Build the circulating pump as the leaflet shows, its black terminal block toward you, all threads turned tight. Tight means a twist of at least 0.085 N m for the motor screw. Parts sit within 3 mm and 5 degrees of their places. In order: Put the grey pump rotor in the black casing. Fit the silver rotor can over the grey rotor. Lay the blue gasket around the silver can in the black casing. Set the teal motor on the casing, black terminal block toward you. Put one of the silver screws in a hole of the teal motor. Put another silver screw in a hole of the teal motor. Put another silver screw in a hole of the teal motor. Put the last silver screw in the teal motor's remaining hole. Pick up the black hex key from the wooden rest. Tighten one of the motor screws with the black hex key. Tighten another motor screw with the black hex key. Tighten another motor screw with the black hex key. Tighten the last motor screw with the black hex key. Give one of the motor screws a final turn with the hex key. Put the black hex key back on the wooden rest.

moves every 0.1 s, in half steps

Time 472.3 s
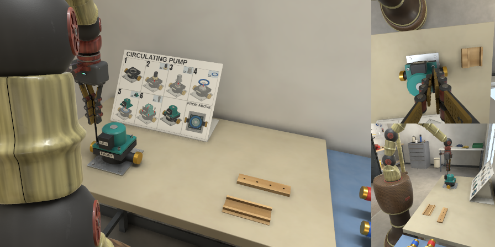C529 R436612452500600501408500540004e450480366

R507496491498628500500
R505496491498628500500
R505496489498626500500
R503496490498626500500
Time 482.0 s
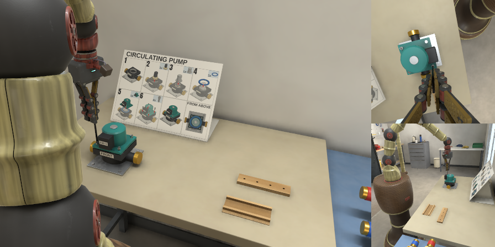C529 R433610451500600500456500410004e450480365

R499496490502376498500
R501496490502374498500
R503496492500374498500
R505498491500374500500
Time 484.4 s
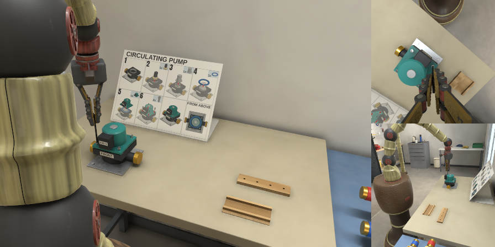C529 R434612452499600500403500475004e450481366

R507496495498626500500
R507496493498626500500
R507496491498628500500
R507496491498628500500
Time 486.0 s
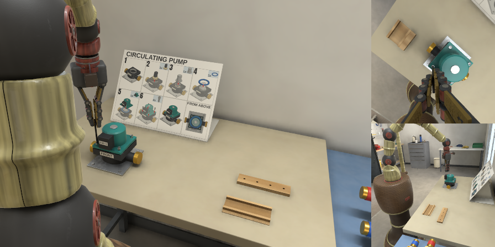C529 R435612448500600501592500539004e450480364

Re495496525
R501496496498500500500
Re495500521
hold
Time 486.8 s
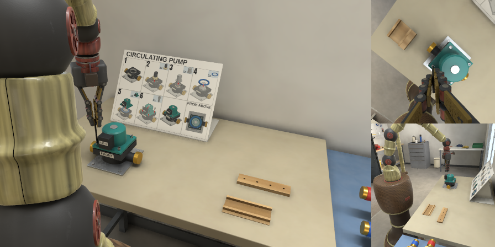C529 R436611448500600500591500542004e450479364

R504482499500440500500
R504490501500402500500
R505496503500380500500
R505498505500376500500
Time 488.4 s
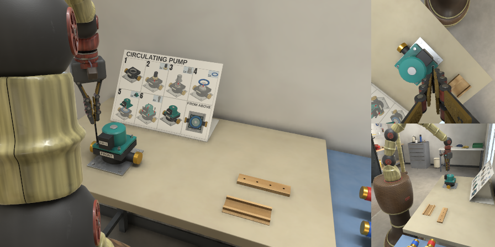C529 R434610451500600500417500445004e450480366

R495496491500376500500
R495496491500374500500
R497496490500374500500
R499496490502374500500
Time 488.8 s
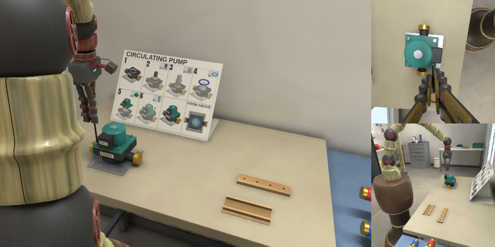C529 R433610450500600500488500401004e449479365

R503496490502374500500
R505498489502374500500
R505498489502376500500
R505500491502384498500
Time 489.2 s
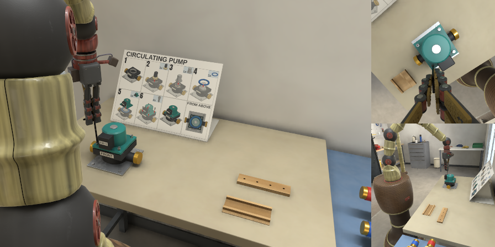C529 R433610449499600500568500427004e450479364

R503500494500424498500
R501502496500468500500
R500504498
R502504498
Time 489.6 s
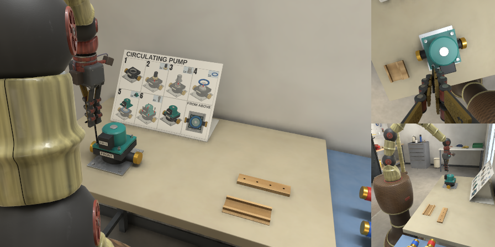C529 R434612449500600500583500445004e450479365

R501502496500500500500
hold
hold
hold
hold
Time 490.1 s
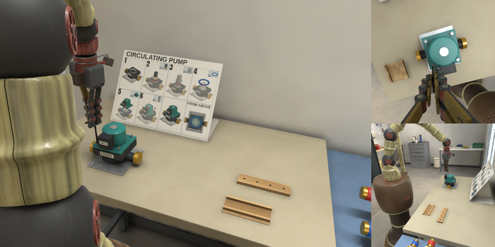C529 R434612448500600500583500445004e450479365

R498496498500548500500
R496496501500596500500
R496496503498622500500
R499496504498624500500
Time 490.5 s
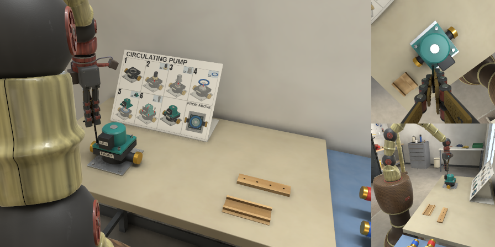C529 R433612449500600500545500411004e449480365

R501496506498626500500
R503496504500626500500
R505496503500626500500
R504496501500626500500
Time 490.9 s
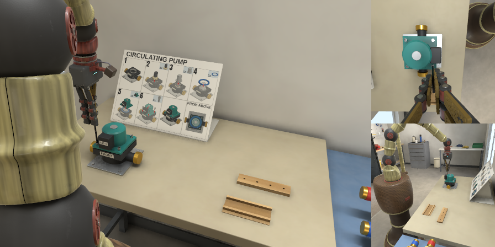C529 R433612451499600500460500408004e449480366

R506496501498626500500
R506496501498624500500
R508496499498624500500
R508496497498626500500
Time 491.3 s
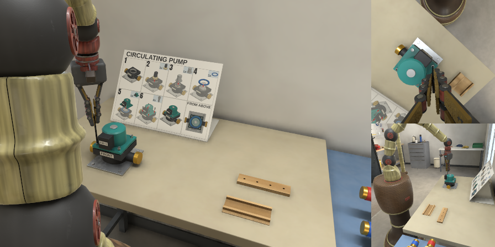C529 R434612452500600500404500471004e450481367

R509496495498626500500
R509498495498626500500
R507496493498626500500
R507496491498626500500
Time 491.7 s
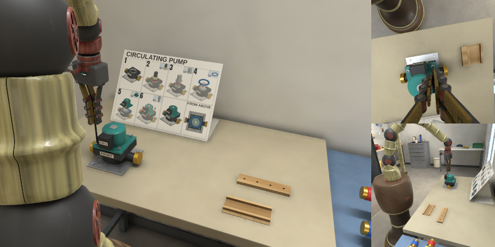C529 R436612452500600500411500546004e450481366

R505496489498626500500
R505496489498626500500
R503496490498624500500
R500496488498624500500
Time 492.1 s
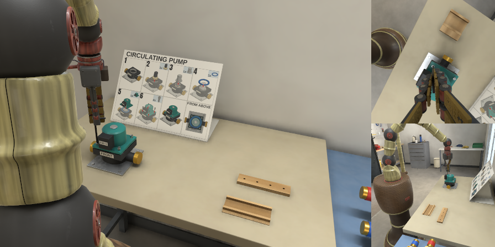C529 R436612450500600500478500598004e451480366

R500496488498626500500
R498496488498618500500
R499496492500578500500
R499496494500532500500
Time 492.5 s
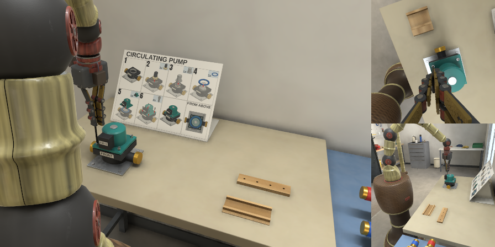C529 R436612449500600500560500580004e451480365

hold
hold
R502496498498492500500
R502496498498486500500
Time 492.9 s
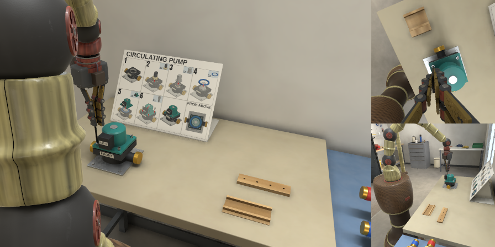C529 R436612449500600500562500578004e451480365

R501492496
R501488496500492500500
R501478496500482500500
R502470498500462500500
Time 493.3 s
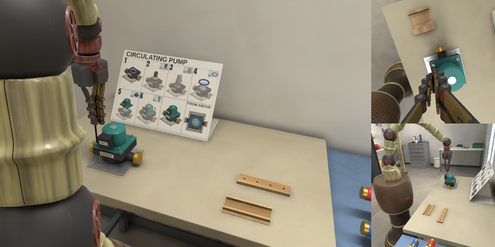C529 R436611449500600500555500583004e451479364

R502460502500432500500
R503456504500406500500
R503454506502390500500
R505454507502386500500
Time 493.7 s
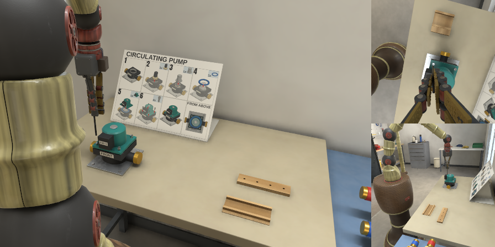C529 R437603450500600500497500600004e451477361

R511456509502384498500
R518462514500384498500
R524470515500384498500
R529478518500386500500
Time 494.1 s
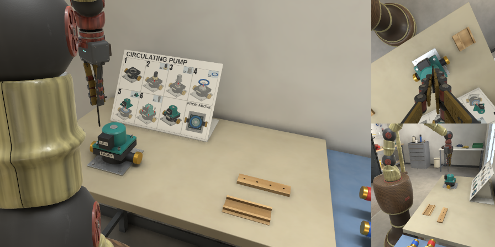C529 R439596452500600500433500574004e453476361

R531482518502386500500
R532486516502384500500
R532490516502384498500
R532494514502384498500
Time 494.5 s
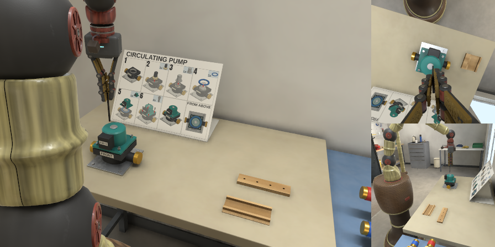C529 R445594457500600500400500504004e455476362

R532498514502386498500
R534500512502384500500
R536504509500384498500
R533510508502384498500
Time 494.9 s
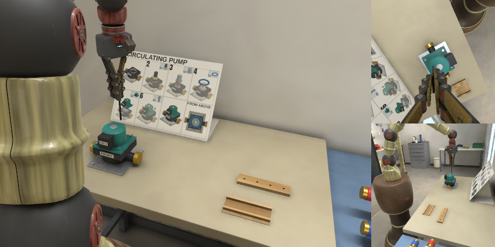C529 R453594460500600500435500424004e458478365

R531516508502386498500
R527522504502386500500
R520530499500384500500
R513536494502384498500
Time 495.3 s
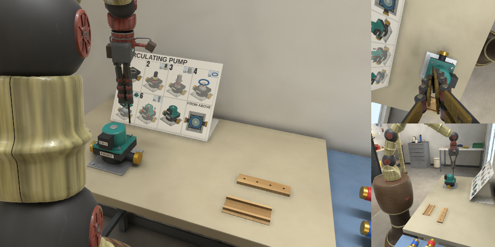C529 R458599461500600500509500400004e460480368

R507538493502384498500
R505538491502388498500
R503530494500408500500
R503522494500432500500
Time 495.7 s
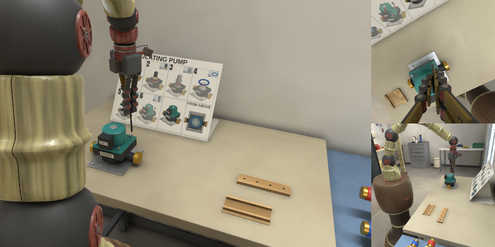C529 R459607461501600500570499429004e460482370

R503510495502462500500
hold
Re500496518
R500494498500500500500
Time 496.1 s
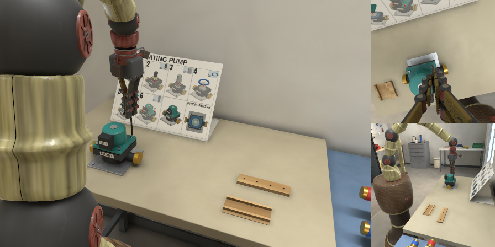C529 R460609460500600500585500447004e460482371

hold
hold
hold
R497496496500500502500
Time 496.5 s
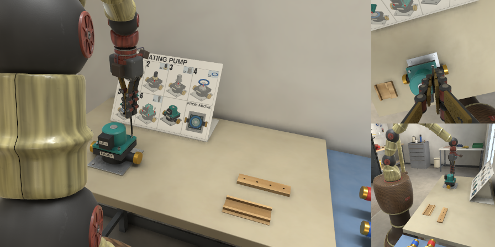C529 R460609461500600500585500447004e460482371

R497500496
R497502496
R500504498
R500504498
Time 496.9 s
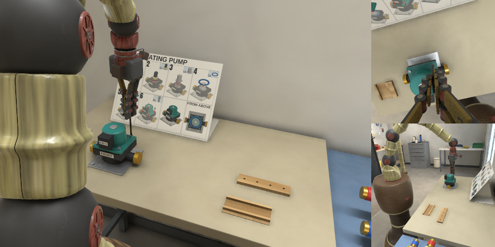C529 R459610460500600500585500447004e460482372

R501504496
hold
hold
hold
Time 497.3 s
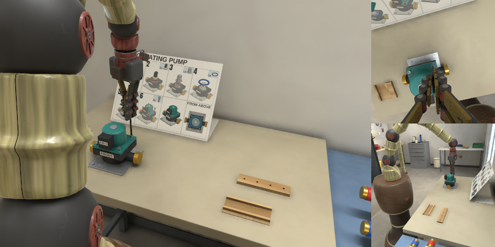C529 R459611460500600500585500447004e460483372

R498496498498548500500
R496496501498594500500
R496496503498620500500
R496496503500620502500
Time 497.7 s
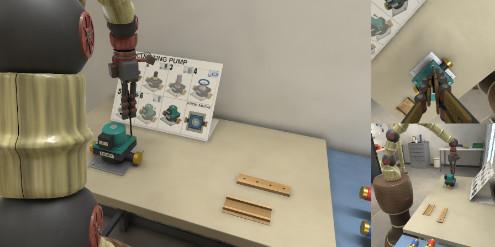C529 R459611461500600500548500412004e459483373

R499496504500622502500
R501496504500622502500
R503496504498622502500
R503496504498622500500
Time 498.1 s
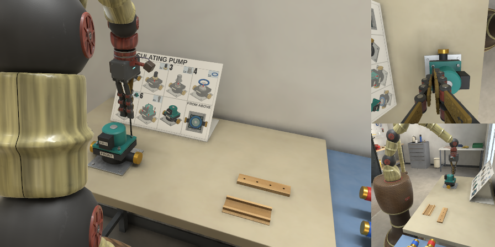C529 R459611463500600500466500406004e460484373

R504496501498622500500
R506496501500622500500
R508496499500622502500
R508498499500622502500
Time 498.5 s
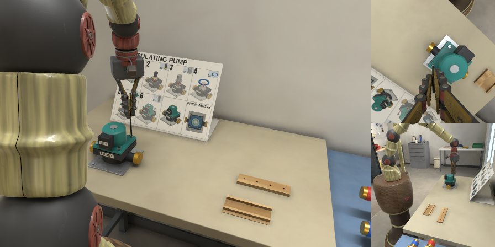C529 R460611464500600501404500474004e460484374

R508498497498622500500
R507498495498620500500
R507496493498620500500
R507496493498622500500
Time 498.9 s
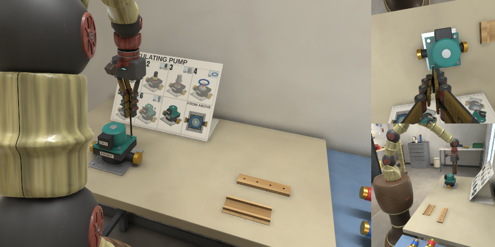C529 R461611464500600500411500545004e461484374

R505496491498622500500
R505496489498622500500
R503496490500622500500
R503496490500622502500
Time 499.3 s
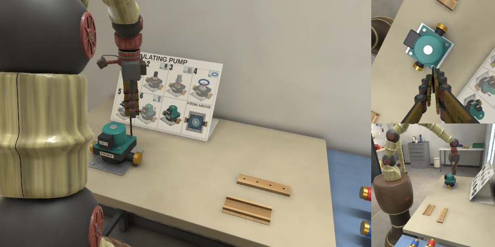C529 R462611462500600500486500599004e461484373

R500496488498622502500
R499496490498622502500
R497496490498622500500
R495496491498622500500
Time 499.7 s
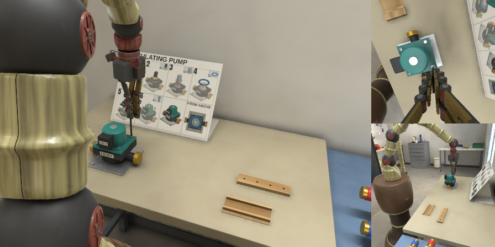C529 R462612461500600500565500576004e461483373

R495496491498622500500
R495496493498614502500
R497496494498574502500
R499496494500530500500
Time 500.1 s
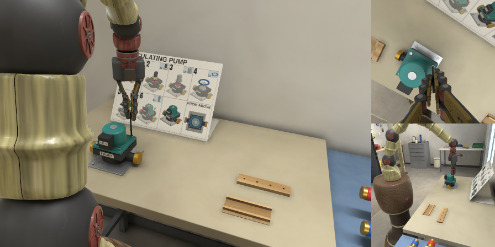C529 R461612460500600500598500522004e460483372

R499496496500506500500
hold
R499496496498500500500
R499492496498496500500
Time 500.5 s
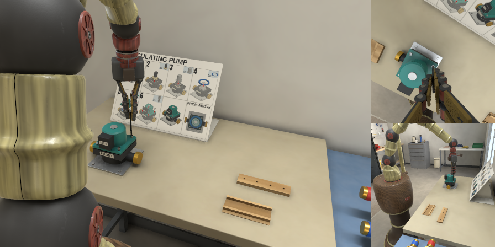C529 R461612460500600500598500521004e460483372

R501484496498488500500
R504482497500460500500
R506486499500420500500
R506494501502390500500
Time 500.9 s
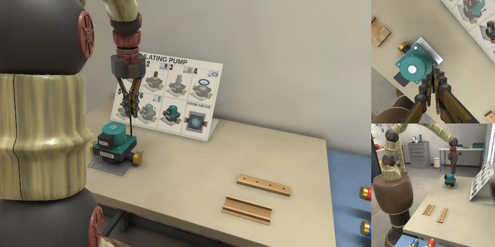C529 R461609460500600499583500556004e461482371

R506498503502378500500
R505498503502374500500
R503496504500374498500
R501496504500376498500
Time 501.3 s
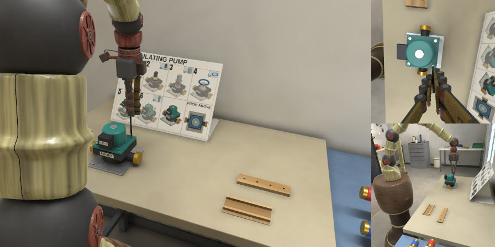C529 R462610462500600500521500598004e461483372

R501496504502376500500
R499496504502374500500
R498494502502374500500
R494496503500374498500
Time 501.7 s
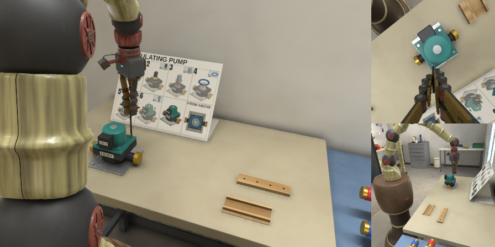C529 R462610463500600500431500572004e461484373

R494496501500376500500
R492496499500376500500
R494496499502374500500
R494496497502374500500
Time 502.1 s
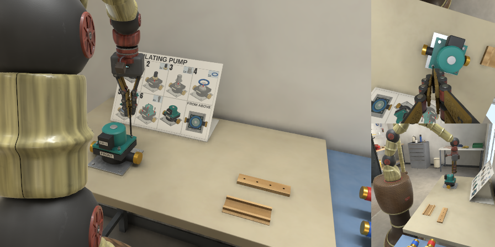C529 R460610464500600500400500493004e460484373

R493496495502374500500
R493496493502374498500
R495496493502374498500
R497496490500376498500
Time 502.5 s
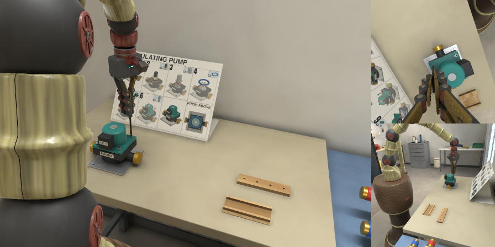C529 R459610463500600500441500419004e459484373

R499496490500376500500
R499496490500374500500
R501496490502374500500
R503496490502374500500
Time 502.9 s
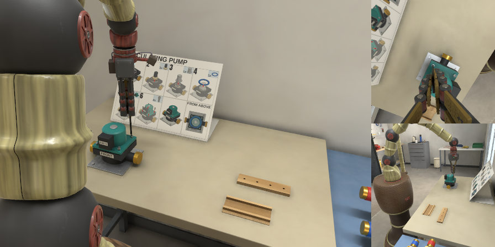C529 R458610462500600500524500403004e459483372

R505498489502376498500
R505500491500402498500
R501502494500446500500
R500504498
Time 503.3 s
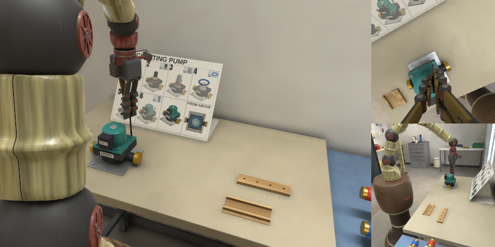C529 R459610461500600500571500430004e460483372

R500506498
R502504498
hold
hold
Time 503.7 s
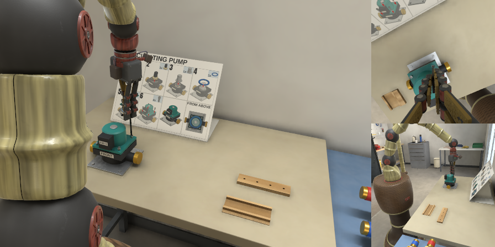C529 R459612461500600500572500430004e460484372

R498496498500548500500
R496496501500598500500
R496496503498624500500
R499496504498626502500
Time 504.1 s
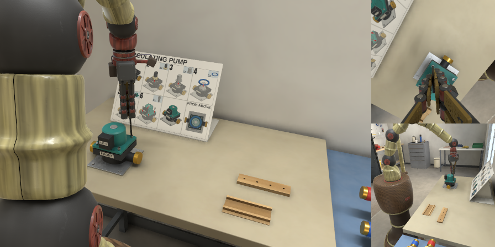C529 R458612462500600500516500401004e459484373

R501496504498628502500
R503496504500628502500
R505496503500626502500
R506496501500626500500
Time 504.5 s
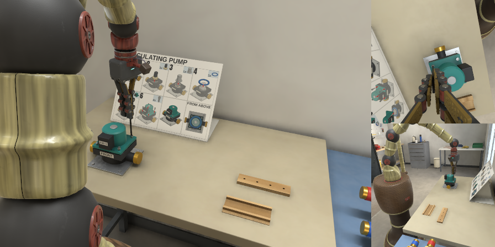C529 R459612463500600500434500425004e460485373

R506496501498626500500
R508496499498626500500
R508496497498628500500
R507496495500628500500
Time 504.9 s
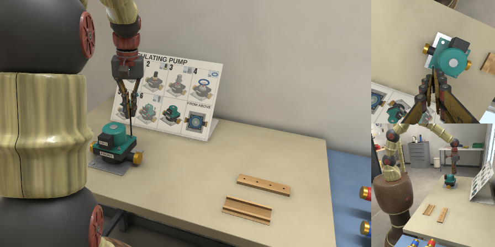C529 R460612464500600500400500504004e460485374

R507496493498626500500
R507496493498626502500
R507496493498626502500
R505496491498628500500
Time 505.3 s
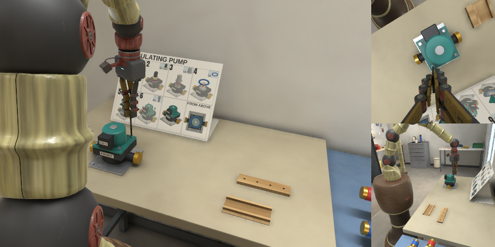C529 R462612463500600500431500572004e461485374

R503496490498628500500
R503496490498626500500
R500496488498626500500
R500496488498628500500
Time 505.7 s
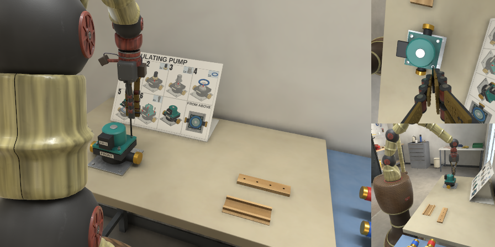C529 R462612462500600500512500599004e461484373

R498496488498628500500
R496496488498626502500
R495496491498626500500
R495496493498618500500
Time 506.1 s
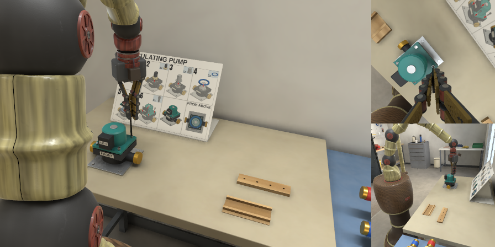C529 R461612461500600500584500554004e461484372

R495496495498578500500
hold
R499496496498506500500
Re498494518
